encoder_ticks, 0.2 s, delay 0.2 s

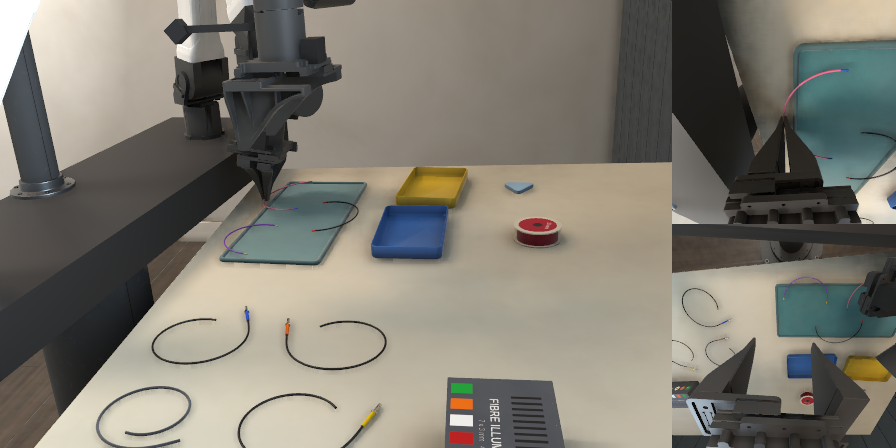R joints 46 31 72 78 91 48, 300 -12 166, 1 -3 -100, 5 100 -3, 75. L joints 34 6 144 32 78 -49, 212 193 13, -15 -15 -98, 98 11 -16, 1. Camera 661 -813 380, -30 88 -36, 95 29 -7
2569,2397,2872,2933,3087,2600,75,2436,2121,3684,2409,2934,1490,1

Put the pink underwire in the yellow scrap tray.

2569,2397,2872,2933,3087,2600,75,2435,2113,3679,2430,2934,1489,1
